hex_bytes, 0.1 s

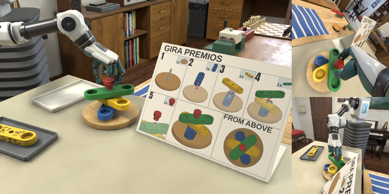R -129 407 947, -1 100 -1, 99 1 -10, 44, tips 15 17 125, 24 76 126, 6 76 125, -10 41 63, -22 40 56. Base. Camera 544, 0 44 90, 100 0 0

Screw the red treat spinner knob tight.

7F27F78078017FD6208AE80080080080080080080080080080080080080E7F981B800800800
